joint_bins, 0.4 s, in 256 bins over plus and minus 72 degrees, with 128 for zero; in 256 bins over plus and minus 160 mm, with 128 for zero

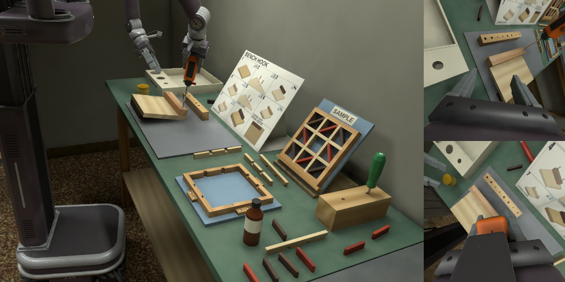R joints -11 54 23 68 44 39 -96, 521 2 224, -2 44 -90, 95 -28 -16, 46. L joints 35 34 74 68 -90 -44 -135, 385 230 149, 43 -54 -72, -31 -84 45, 75. Torso joints 909. Base. Camera 333 -1431 637, 18 87 -45, 98 -16 6

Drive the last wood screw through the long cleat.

128 128 128 128 128 128 128 98 128 128 128 128 128 128 128 203 128 128 128 128
